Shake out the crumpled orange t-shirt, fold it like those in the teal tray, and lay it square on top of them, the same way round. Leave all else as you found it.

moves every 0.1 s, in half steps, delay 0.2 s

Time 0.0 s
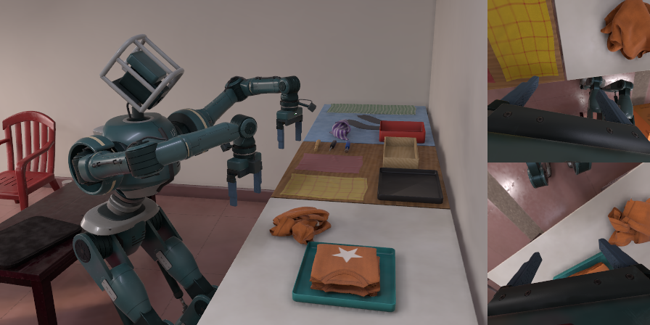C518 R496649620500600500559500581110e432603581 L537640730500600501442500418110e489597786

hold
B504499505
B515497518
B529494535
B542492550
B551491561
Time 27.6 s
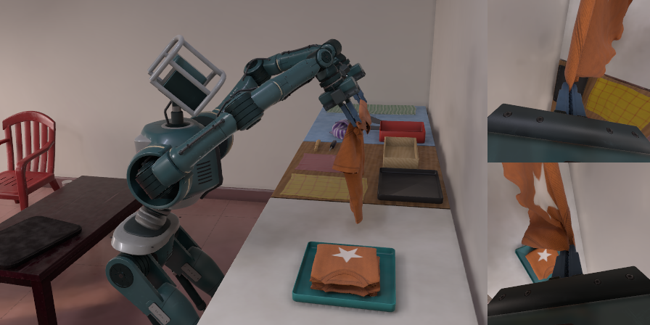C518 R580600638551585486582447479003e497578601 L600601711551585487418553522003e509576754

hold
hold
hold
hold
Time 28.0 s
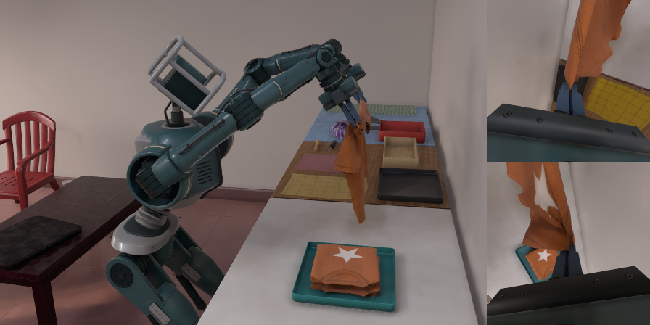C518 R580600638551585486582447479003e497578601 L600601711551585487418553522003e509576754

hold
hold
hold
hold
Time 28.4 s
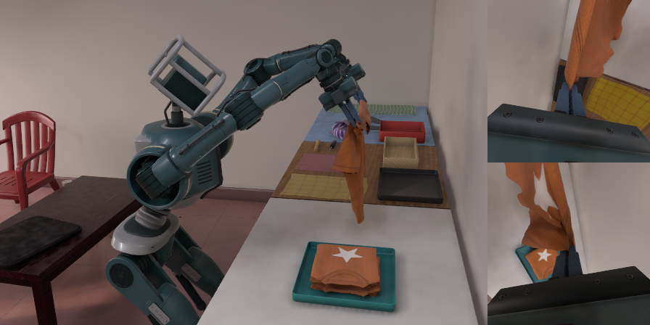C518 R580600638551585486582447479003e497578601 L600601711551585487418553522003e509576754

R500502500
R497510499500500500500 L496508500
R490520499503500501500 L490520499498500501500
R483528499502500503500 L483528499500500504500
R476534499501500506500 L477534498501500506500
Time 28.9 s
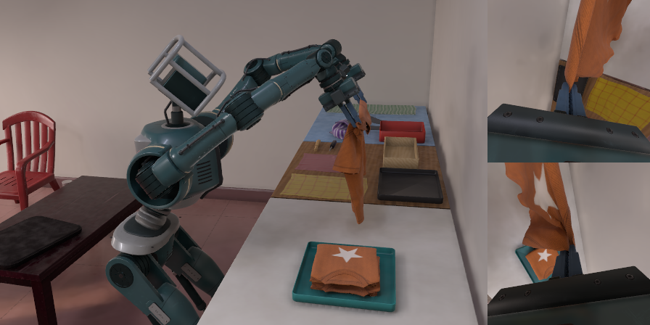C518 R580603638551585487582448478003e497578599 L599603711551585487418553522003e509576755

R470540497501500509500 L469540500502500508500
R465542496502500511500 L464542499502500511500
R460544496503500512500 L461542498503500512500
R459544495503502512500e493502466 L458544497505500511500
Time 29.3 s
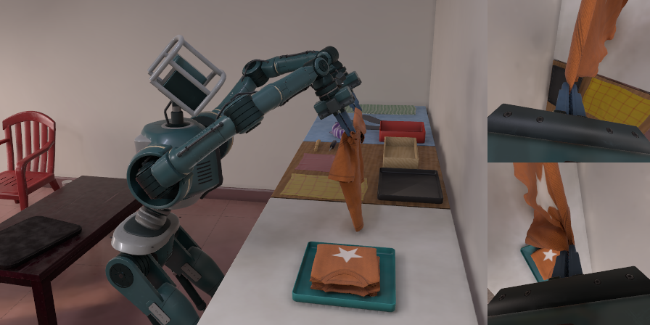C518 R574610638547588488585452478003e497579592 L593610710547588488415548522003e507578759

R459544495503502512500e493502469 L457544496505500511500
R456542494503500512500 L457544496503500512500
R458540493503500512500 L460540496503500512500
R463536493502500511500 L462536495503500512500
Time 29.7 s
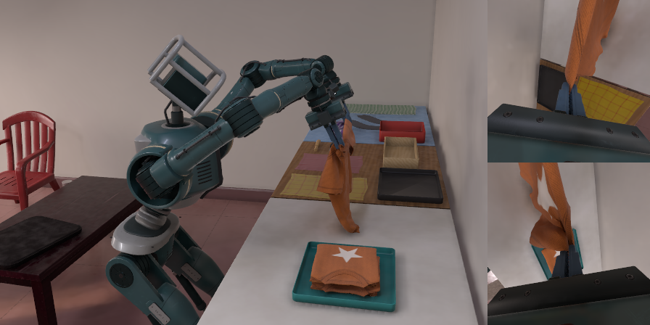C518 R564620637538592490589461477003e496580585 L583620709538592490411539524003e505580762

R461534491502500511500 L461534494502500511500
R462532488502500511500 L460530489504500510500
R462528484502502511500 L462528484504500510500
R462526481504502510500 L461526482504500510500
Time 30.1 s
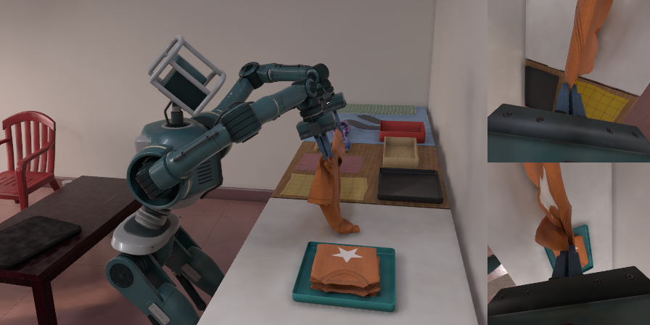C518 R557627635532594492591467476003e495582579 L576627708532594491409533524003e504581764

R460526477504500510500 L460526480502500511500
R458524477502500511500 L459526479502500511500
R456524475502500511500 L458524477504500510500
R458524474502500511500 L456524475504500510500
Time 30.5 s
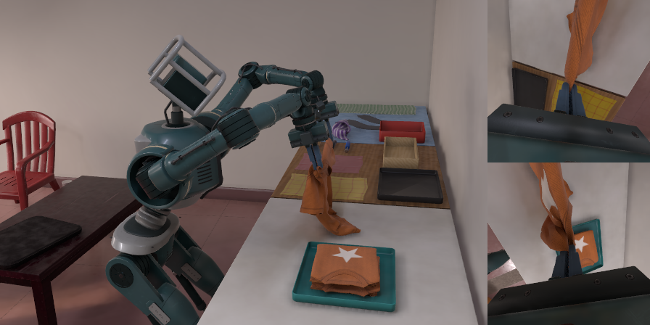C518 R547633630525597494594475475003e492584571 L566633703524597494406525525003e504580763

R458524474502500511500 L458524474502500511500
R459524476502500511500 L459524476502500511500
R462524476502500511500 L461524479502500511500
R463524478502500511500 L462524481502500508500
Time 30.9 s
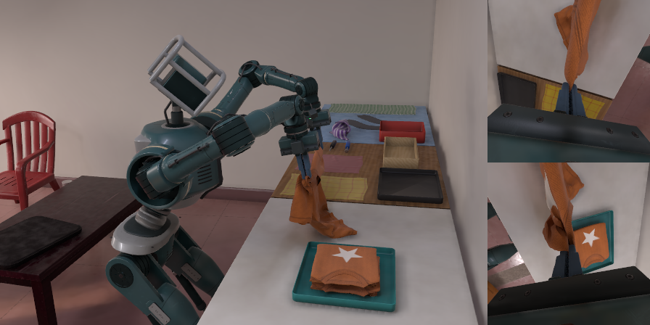C518 R538639625518598496595482475003e489586563 L557638698518598496405518525003e505578761

R463526483501500509500 L464526484502500508500
R467526488501502509500e486504481 L467526488502500508500
R470528493 L470528493501500509500
R473528498501500506500 L473530498501500506500
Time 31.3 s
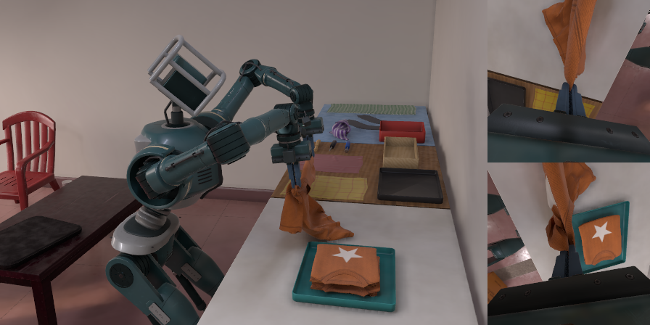C518 R531643622512599497596487475003e486589558 L550643694513599497404513525003e506577759

R474532504501500506500 L475532506501500506500
R478534506501500506500 L479534511501500506500
R481536512501500506500 L481536514501500506500
R482538516501500506500 L482538516501500506500
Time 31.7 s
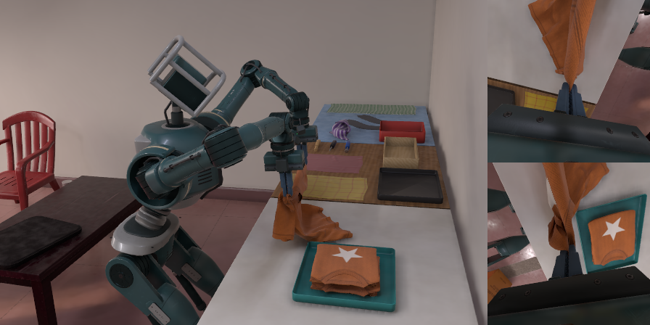C518 R525651622508600498596492475003e486591556 L544651695507600498404508525003e506579760

R483542518501500506500 L484540519501500506500
R484542519501500506500 L485542521
R486542523500500504500 L486542523502500503500
R487542525500500504500 L487542525502500503500
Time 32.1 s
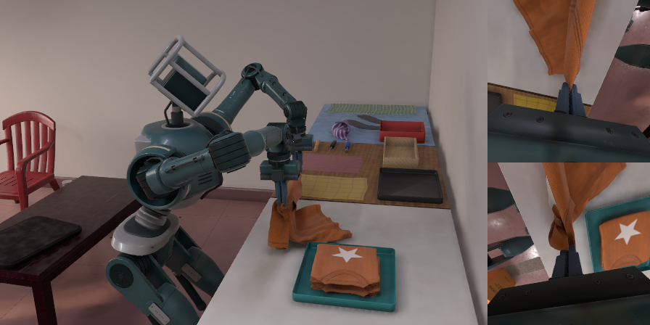C518 R521659626504600500597497475003e489594558 L540659698504600499403504525003e507583763

R489542523 L488540526500500504500
R489540523499500503500 L490538525500500504500
R489536523499500503500 L490536525
R490534522 L491534524
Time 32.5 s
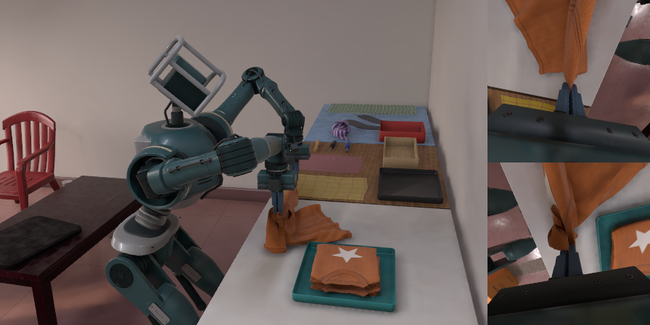C518 R519668631501600500597499475003e494598561 L538668703501600499403501526003e506587767

R492534521e517508520 L491532524
R493532523e516506518 L493530523
R493530523e517508524 L493530523
R495528522 L493528523
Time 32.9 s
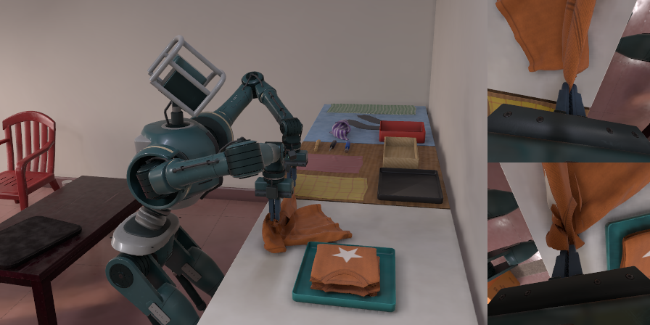C518 R517675636500600500597500475003e498600566 L536675708501600499403501526003e505592771

R495528522 L494528525e491528520
R496528524 L497526525e489530521
R496528524 L495526526
R497526525 L497526525
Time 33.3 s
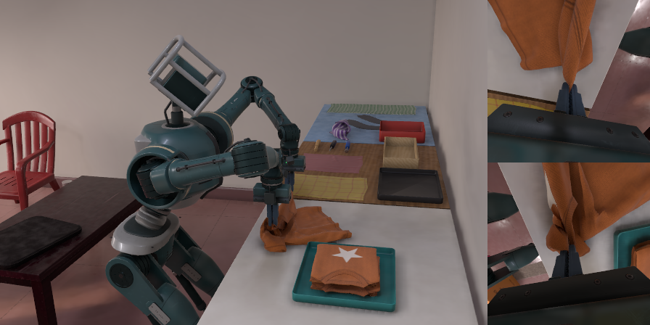C518 R515681640500600500597500475003e501603571 L534681713501600499403501526003e503598776

R497524525 L498524527
R497526525 L498524527
R500524526 L499524529
R501522528 L499522529
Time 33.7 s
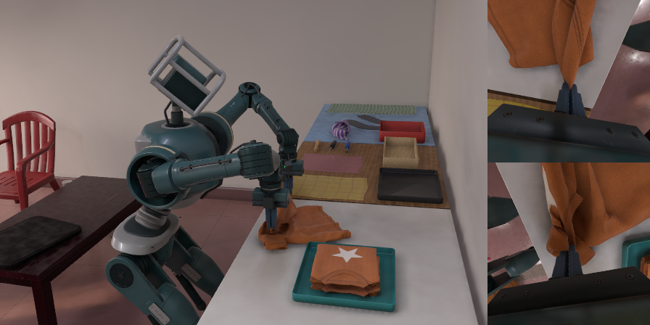C518 R514687646500600500597500475003e505606576 L534687719500600499403501526003e499604780

R501522528 L502520529
R501520525 L502518527
R502512515 L502512518503498501500
L500504507
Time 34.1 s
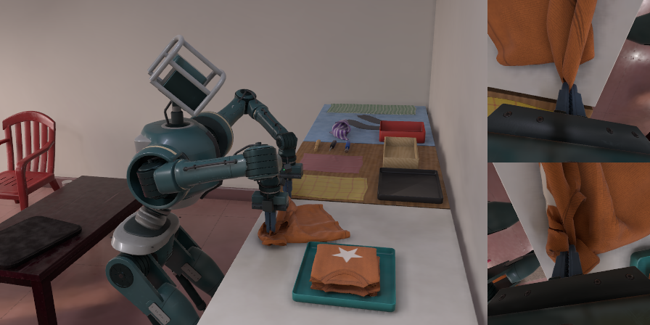C518 R514691651500600500597500475003e508609582 L534691724500600499403501526003e494612784

hold
hold
R500502500498500501516 L500500500500502500517
R500500500499502503530 L500498500500502500531
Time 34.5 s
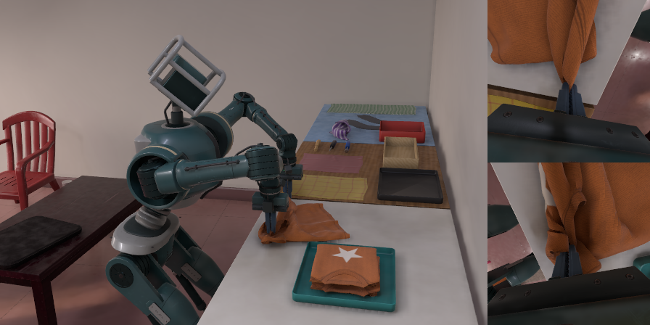C518 R515692653501600500597500475003e508609583 L534692725500600500403500525003e494612784

hold
R500500500500500500500
hold
hold
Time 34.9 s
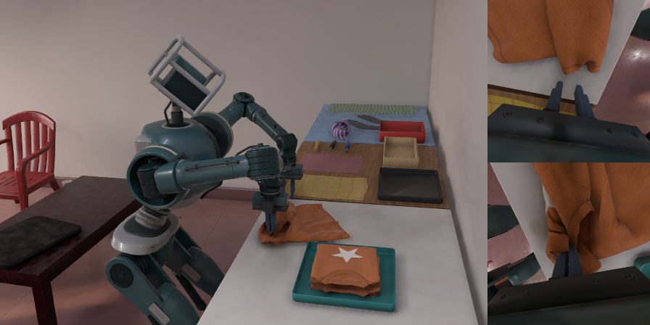C518 R514692653500600500597500474009e508609583 L534692725500600500403500526034e494612784

hold
hold
hold
hold
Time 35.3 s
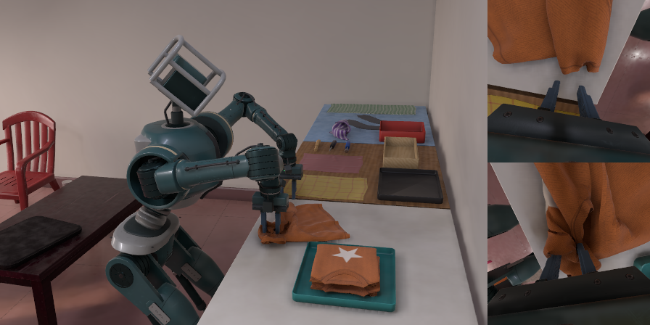C518 R514692653500600500597500474033e508609583 L534692725500600500403500526034e494612784

R500498500 L500498500
R500496500 L500496500
R502488499 L500490500
R503480501 L502484499
R504468500500498500500 L503474498500498500500
R506458499 L503464498
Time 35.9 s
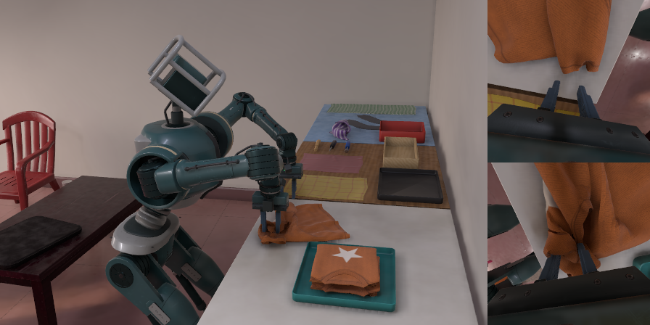C518 R515689653500600500597500474033e508608583 L534690725500600500403500526034e493612785

R508452498500498500500 L504460495500498500500
R510452496 L504460495500496500500
R512458497500496500500 L506466494
R513468499 L507472493500496500500
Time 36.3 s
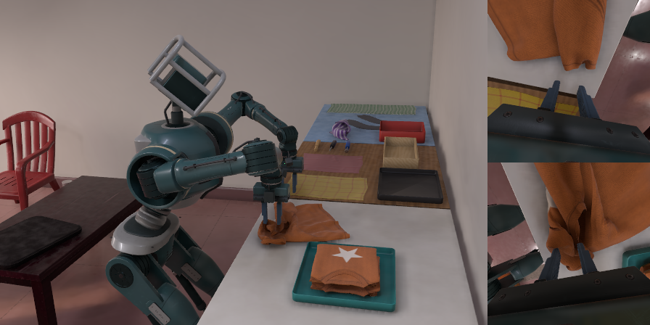C518 R517680652500600500597500476033e506603581 L535681724500600500403500524034e493610785

R522476498500496500500 L512478493500496500500
R533482496500494500500 L516482492500494500500
R545486496498490501500 L521486489500490500500
R556488499500488500500 L527488486500488500500
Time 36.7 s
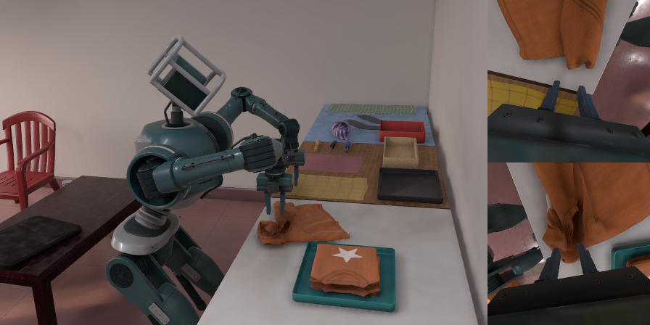C518 R521674652500600500598500479033e505602580 L537676723501600500402501520034e494604782

R567488499500488500500 L532490483498488501500
R576490498500486500500 L533490482498488501500
R579492498500486500500 L535492481500486500500
R579494498500486500500 L537494480500486500500
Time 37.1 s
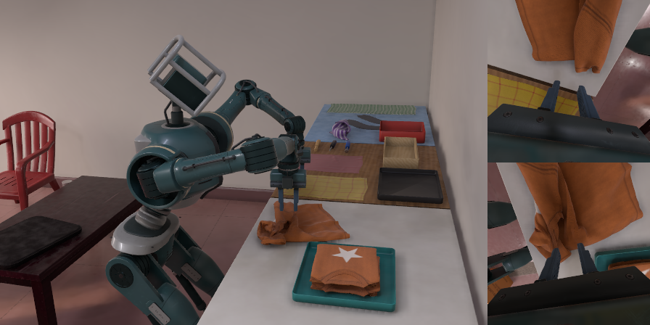C518 R533672651500600500599500487033e507604583 L542674720500600500401500513034e500596777

R573494497500486500500 L535496481500486500500
R567496499502486499500 L532496483499486498500
R563500499501486497500 L530500484499488498500
R557506498499488498500 L528504485500488500500
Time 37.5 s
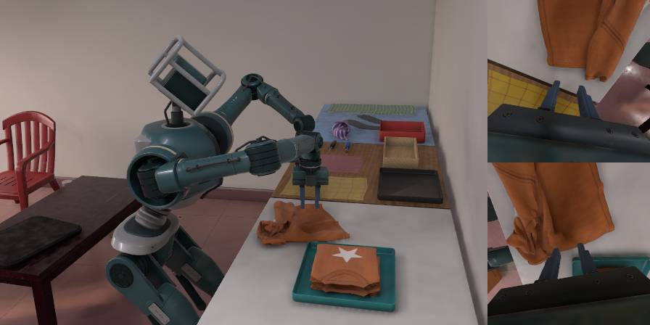C518 R549670651499600500600501498033e509608589 L550673716500600501400500502034e506591770

R555514497499490498500 L526510484498488501500
R553518498501488497500 L526514484499488498500
R550524497502488499500 L526518484500490500500
R550528497500488500500 L527520483500488500500
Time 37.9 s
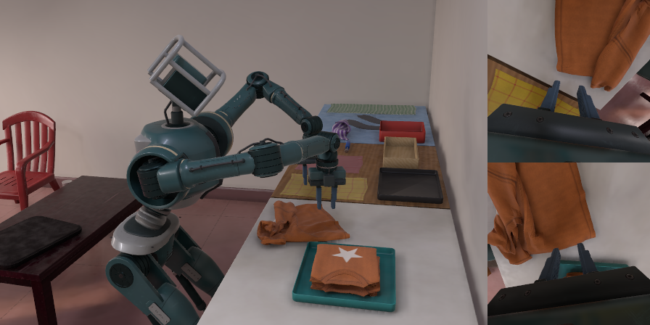C518 R562672650499600500600501507033e511612597 L556674713500600500400500493034e512590764

R547532497499488498500 L526524484500488500500
R541532498499490498500 L522524486500490500500
R527522498 L514516492499494498500
R510508501500498500500
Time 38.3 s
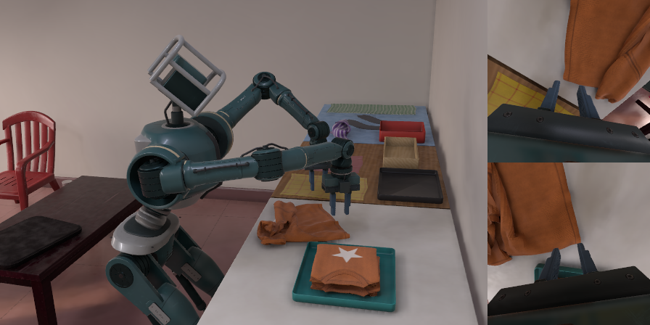C518 R573679650499600500599501517033e512619607 L562679709500600501401500484034e518590758

hold
L500500500500500500500
L500502500
R501512497 L497512502
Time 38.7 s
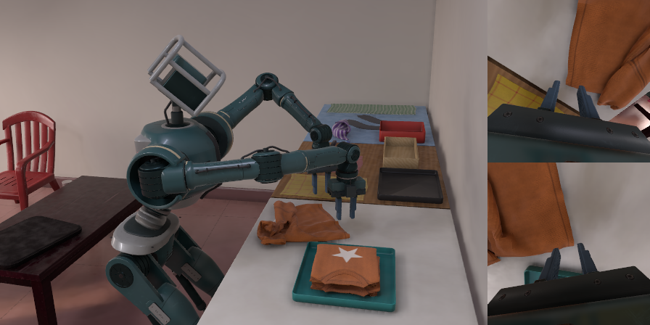C518 R574680650499600500598501518033e512620609 L563680709501600500402501483034e518590758

R501524497 L493524504
R501532497 L493532504
R502530499 L493532504
R501530497 L493530507
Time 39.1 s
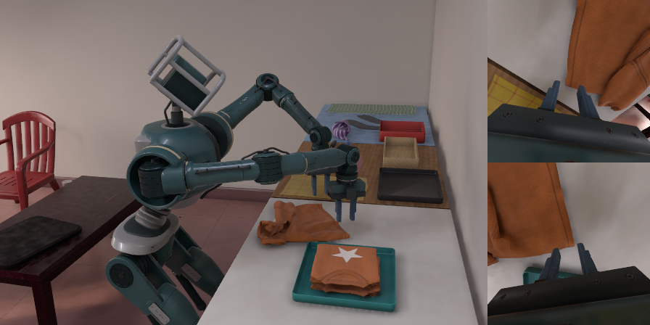C518 R574684649499600500598501518033e512622609 L562684710501600500402501483034e519592758

R501530497 L493528504
R501522497 L497522502
R500514500 L498516501
R500512500 L500512500
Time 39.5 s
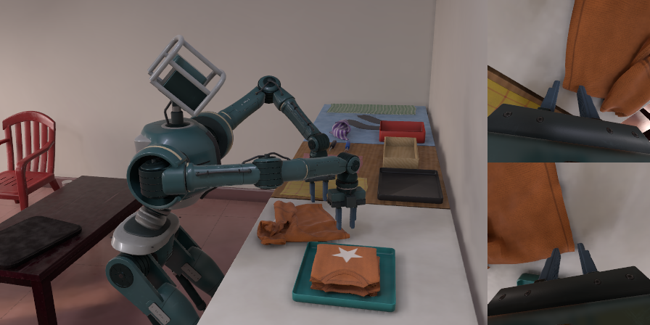C518 R575690649499600500598501517033e512625609 L561690711500600500402501483034e520594758

R500512500 L500512500
R500512500 L500512500
R500510500 L500510500
L500506500
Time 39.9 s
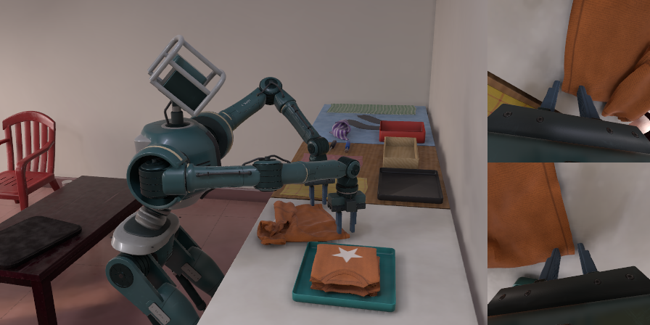C518 R575693649499600500598501518033e512627609 L560693711501600500402501483034e521595757

R501502502
hold
hold
hold
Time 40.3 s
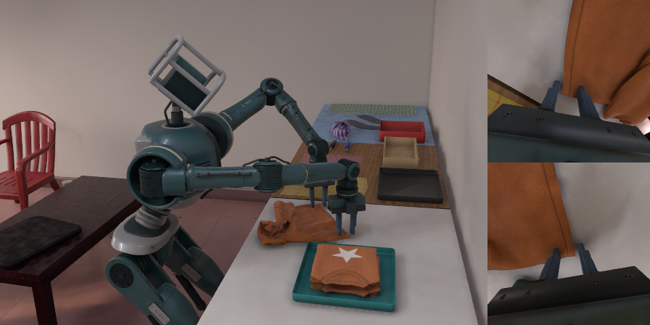C518 R575694649499600500598501518033e512627610 L561694711501600500402501483034e521595757

hold
hold
R497500499
hold
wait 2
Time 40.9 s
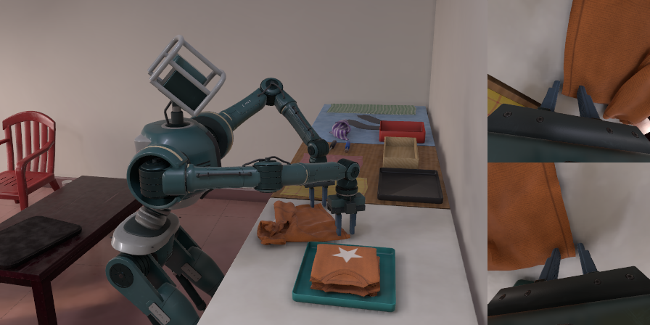C518 R574694649499600500598501518033e512627609 L560694711501600500402501483034e521595757

L500502500
R500504500 L500504500
R500508500 L500506500
R500508500 L500506500
R500506500 L500506500
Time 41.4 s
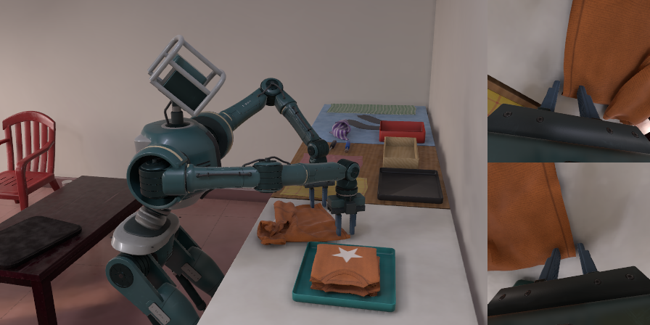C518 R574695649499600500598501518033e512628609 L560695711501600500402501483034e522595757

R500506500 L500506500
R500508500 L500506500
R500508500 L500506500
R500508500
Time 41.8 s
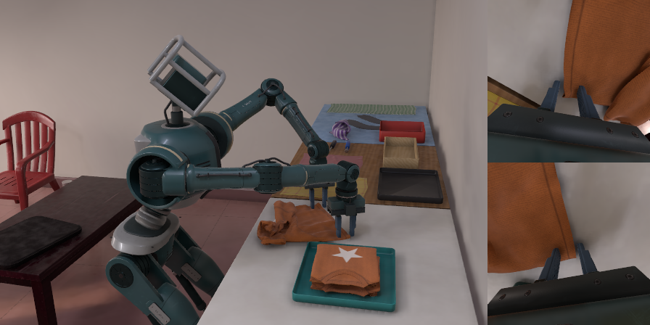C518 R574696649500600500598501518033e512628610 L560695711501600500402501483034e522596757

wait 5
R500506500500500500492 L500508500500500500492
hold
L501506502
L502506503500500500497
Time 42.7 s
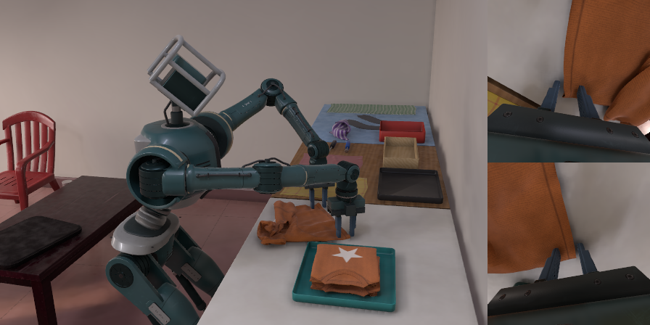C518 R574696649499600500598501517026e512628610 L560695710500600500401500483026e522596757

R503508501
L503506501
R503506501499500498490 L503506501500498500492
hold
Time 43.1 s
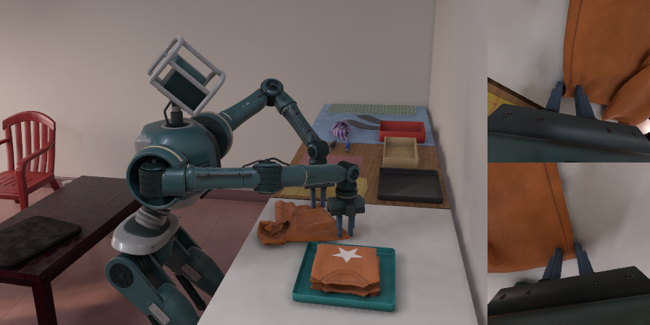C518 R574696649499600500598501517026e512629610 L560695710500600500401500483024e522596757

hold
hold
R502508499502500499492 L501506502502500499492
hold
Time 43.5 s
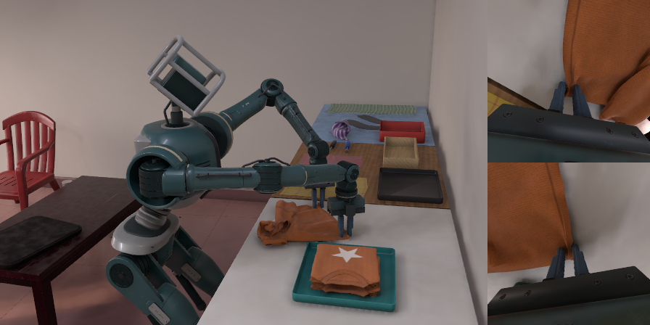C518 R574696649500600499598501517016e512628610 L560695710500600500402500482016e522596757

R502506499500500500500
L503508501500500500503
R500508500500500500495 L503506501500500500495
L501506502
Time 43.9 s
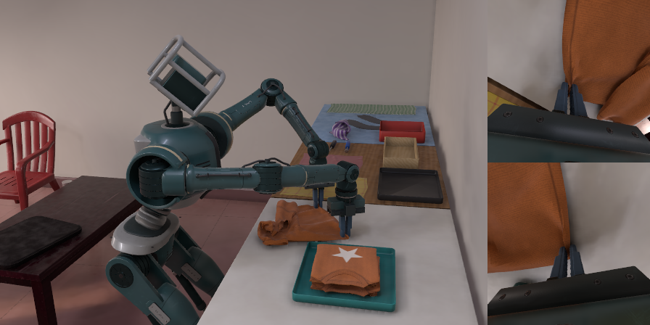C518 R574696649500600500598500517007e512628609 L560695710500600500402500482007e522596757

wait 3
L501508502
hold
hold
R500498500500494500500 L499502503500496500500
R498490501500490500500 L499494503500492500500
